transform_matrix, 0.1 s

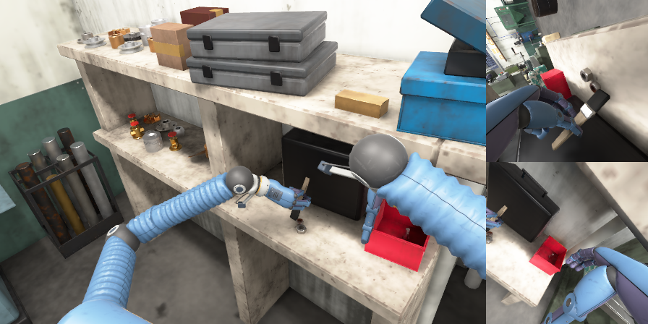R 632 -41 296, 0 0 -100, 100 0 0, 116, tips 15 -27 139, 23 111 142, 6 111 142, -11 111 137. L 784 291 90, 88 0 -47, 7 99 13, 15, tips 15 -27 144, 24 -58 142, 6 -56 142, -9 -36 57. Camera 98 -236 816, 54 63 -55, 71 -70 -10
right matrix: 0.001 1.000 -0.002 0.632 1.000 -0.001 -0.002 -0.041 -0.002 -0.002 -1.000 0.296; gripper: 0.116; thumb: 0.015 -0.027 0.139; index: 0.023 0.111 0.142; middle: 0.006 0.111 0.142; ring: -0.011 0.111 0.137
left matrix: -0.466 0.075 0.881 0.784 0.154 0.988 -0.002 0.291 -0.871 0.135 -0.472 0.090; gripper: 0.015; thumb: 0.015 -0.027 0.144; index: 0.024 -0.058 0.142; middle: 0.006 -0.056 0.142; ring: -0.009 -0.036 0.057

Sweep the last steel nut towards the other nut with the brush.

right matrix: 0.000 1.000 -0.001 0.632 1.000 0.000 -0.001 -0.041 -0.001 -0.001 -1.000 0.296
left matrix: -0.466 0.075 0.882 0.783 0.154 0.988 -0.002 0.291 -0.871 0.134 -0.472 0.094; gripper: 0.001; thumb: 0.017 -0.048 0.143; index: 0.022 -0.047 0.138; middle: 0.006 -0.046 0.137
